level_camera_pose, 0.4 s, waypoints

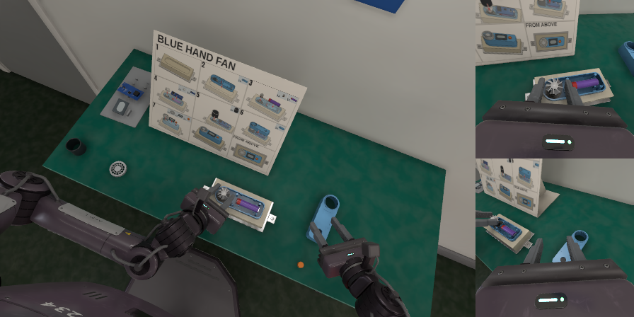R 260 658 96, -19 57 80, 97 0 22, 48. L 5 714 189, 48 61 63, 79 0 -61, 40. Base. Camera 776, 6 92 38, 100 -6 0
R565665274481557580597500522048 L501678297548561563579500439040 B500500500

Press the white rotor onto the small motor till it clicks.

R565664274 L501675297
